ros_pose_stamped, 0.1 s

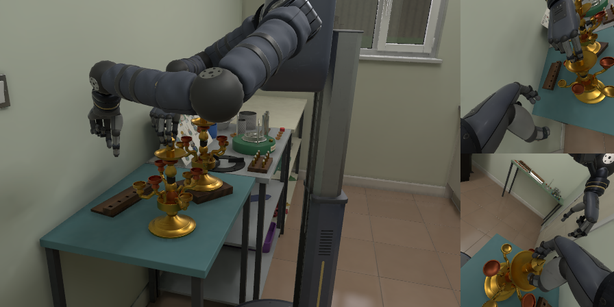R 384 21 301, -2 2 -100, 29 96 1, 32, tips 15 24 124, 24 70 126, 6 71 126, -10 42 59, -22 40 53. L 507 192 332, 0 0 -100, -38 92 0, 58, tips 15 -10 125, 23 -83 126, 6 -83 125, -10 -40 66, -22 -39 59. Base. Camera 222 1152 656, -2 -94 -33, -100 1 3
right_pose: {position: {x: 0.3836, y: 0.0209, z: 0.3014}, orientation: {x: -0.145, y: -0.989, z: -0.008, w: 0.012}}
right_gripper: {position: 0.0317}
right_thumb: {thumb_x: 0.0149, thumb_y: 0.0239, thumb_z: 0.1244}
right_index: {index_x: 0.0243, index_y: 0.0705, index_z: 0.1259}
right_middle: {middle_x: 0.0064, middle_y: 0.0707, middle_z: 0.1255}
right_ring: {ring_x: -0.0100, ring_y: 0.0416, ring_z: 0.0588}
right_little: {little_x: -0.0222, little_y: 0.0404, little_z: 0.0533}
left_pose: {position: {x: 0.5069, y: 0.1921, z: 0.3321}, orientation: {x: 0.194, y: -0.981, z: -0.002, w: 0.001}}
left_gripper: {position: 0.0583}
left_thumb: {thumb_x: 0.0150, thumb_y: -0.0098, thumb_z: 0.1247}
left_index: {index_x: 0.0234, index_y: -0.0835, index_z: 0.1257}
left_middle: {middle_x: 0.0064, middle_y: -0.0829, middle_z: 0.1250}
left_ring: {ring_x: -0.0100, ring_y: -0.0400, ring_z: 0.0661}
left_little: {little_x: -0.0217, little_y: -0.0389, little_z: 0.0593}
base: {forward: 0.0000, left: 0.0000, turn_left: 0.000}

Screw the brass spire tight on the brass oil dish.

right_pose: {position: {x: 0.3845, y: 0.0221, z: 0.3022}, orientation: {x: 0.055, y: -0.998, z: -0.004, w: 0.016}}
right_gripper: {position: 0.0316}
right_thumb: {thumb_x: 0.0151, thumb_y: 0.0238, thumb_z: 0.1246}
right_index: {index_x: 0.0243, index_y: 0.0706, index_z: 0.1259}
right_middle: {middle_x: 0.0064, middle_y: 0.0702, middle_z: 0.1255}
right_ring: {ring_x: -0.0101, ring_y: 0.0415, ring_z: 0.0601}
right_little: {little_x: -0.0212, little_y: 0.0391, little_z: 0.0566}
left_pose: {position: {x: 0.5069, y: 0.1930, z: 0.3320}, orientation: {x: 0.194, y: -0.981, z: -0.001, w: 0.001}}
left_gripper: {position: 0.0585}
left_index: {index_x: 0.0234, index_y: -0.0834, index_z: 0.1258}
left_middle: {middle_x: 0.0064, middle_y: -0.0828, middle_z: 0.1250}
left_ring: {ring_x: -0.0100, ring_y: -0.0400, ring_z: 0.0662}
left_little: {little_x: -0.0215, little_y: -0.0389, little_z: 0.0594}
